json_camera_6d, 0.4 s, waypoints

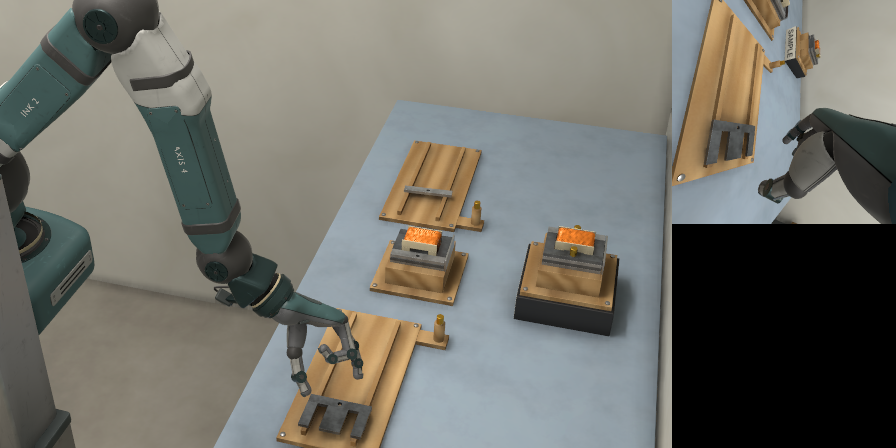R -6 218 1380, 23 97 5, 90 -23 37, 44, tips 15 7 124, 15 87 126, 6 43 74. Base. Camera 1082, 0 -82 -57
{"arm": {"position": [-0.006, 0.218, 1.380], "rotation": [-0.369, 0.043, 0.928, 0.901, -0.230, 0.369], "gripper": 0.044, "thumb": [0.015, 0.007, 0.124], "index": [0.015, 0.087, 0.126], "middle": [0.006, 0.043, 0.074]}, "base": [0.000, 0.000, 0.000]}

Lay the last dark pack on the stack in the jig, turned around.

{"arm": {"position": [-0.001, 0.218, 1.386], "rotation": [-0.796, 0.168, 0.582, 0.584, -0.038, 0.811], "gripper": 0.044, "thumb": [0.015, 0.007, 0.124], "index": [0.015, 0.087, 0.126], "middle": [0.006, 0.043, 0.074]}, "base": [0.000, 0.000, 0.000]}
